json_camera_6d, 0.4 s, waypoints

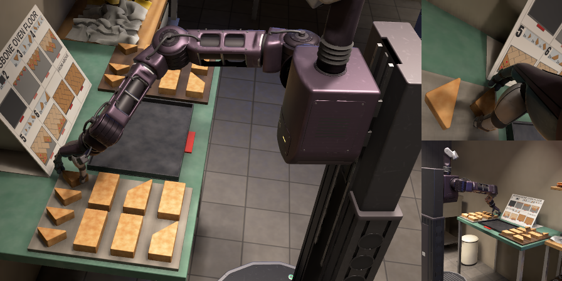R -356 86 1443, -13 80 58, -86 -38 33, 56, tips 13 5 105, 20 73 106, 5 74 106, -8 34 55, -18 33 50. Base. Camera 1876, 8 -75 -65
{"arm": {"position": [-0.356, 0.086, 1.443], "rotation": [-0.485, 0.459, -0.744, -0.865, -0.378, 0.331], "gripper": 0.056, "thumb": [0.013, 0.005, 0.105], "index": [0.020, 0.073, 0.106], "middle": [0.005, 0.074, 0.106], "ring": [-0.008, 0.034, 0.055], "little": [-0.018, 0.033, 0.050]}, "base": [0.000, 0.000, 0.000]}

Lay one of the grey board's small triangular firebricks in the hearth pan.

{"arm": {"position": [-0.355, 0.089, 1.446], "rotation": [-0.485, 0.457, -0.746, -0.864, -0.382, 0.328], "gripper": 0.027, "thumb": [0.013, 0.008, 0.105], "index": [0.020, 0.061, 0.106], "middle": [0.005, 0.060, 0.106], "ring": [-0.008, 0.034, 0.055], "little": [-0.018, 0.033, 0.050]}, "base": [0.000, 0.000, 0.000]}
